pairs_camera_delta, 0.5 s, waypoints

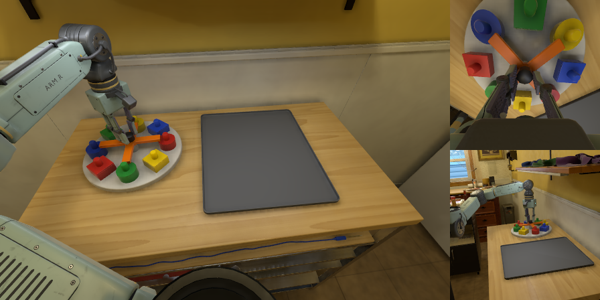R -289 -51 597, 0 70 71, 51 -61 61, 30. Base. Head -7 45. Camera 1347, 0 -70 -71

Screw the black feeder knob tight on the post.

position x=-1 y=+0 z=+1 rotation rx=+0.0 ry=+44.6 rz=+45.2 grip=-9
